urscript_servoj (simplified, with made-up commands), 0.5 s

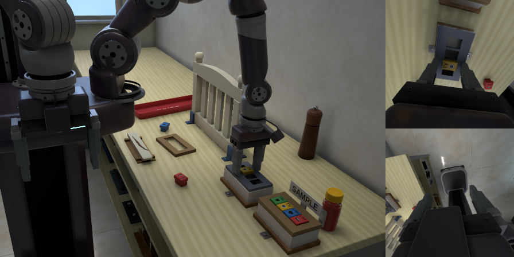R joints -36 12 18 105 0 45 36, 349 23 264, 0 0 -100, 0 -100 0, 94. L joints 67 37 25 107 -1 12 112, 191 505 70, 0 0 -100, -2 -100 0, 55. Torso joints 738. Base. Camera 886 -9 568, -81 40 -42, 42 90 5
right: servoj([-0.6291, 0.2057, 0.3209, 1.8353, 0.0003, 0.7807, 0.6290])
right: rq_move(0)
left: servoj([1.1761, 0.6457, 0.4322, 1.8612, -0.0149, 0.2013, 1.9617])
left: rq_move(105)
set_torso([0.738])
set_base([0.000, 0.000, 0.0000])

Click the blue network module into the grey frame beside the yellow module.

right: servoj([-0.6291, 0.2050, 0.3212, 1.8362, 0.0003, 0.7800, 0.6290])
left: servoj([1.2457, 0.4471, 0.4275, 2.0315, -0.0076, 0.2412, 1.7554])
set_base([0.000, 0.000, 0.0001])
